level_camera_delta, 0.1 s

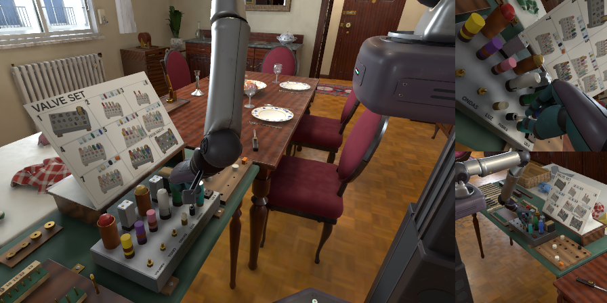R -89 432 529, 14 94 31, -92 0 40, 0, tips 15 37 124, 16 54 126, 6 44 71, -10 41 63, -21 40 57. Base. Camera 558, 1 49 87, 100 -2 0

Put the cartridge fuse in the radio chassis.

R500503501503500505500t500502499i501497499m500500500r500500500l500500501
